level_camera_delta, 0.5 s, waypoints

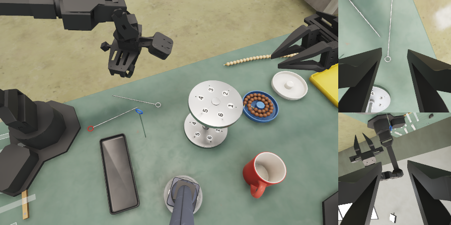R 218 290 281, -93 33 -16, 8 -24 -97, 30. L -107 446 380, -4 100 7, 20 -6 98, 30. Camera 599, 0 88 48, 100 -1 0

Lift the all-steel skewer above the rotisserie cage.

R531464482527509518500 L505531495497506508501
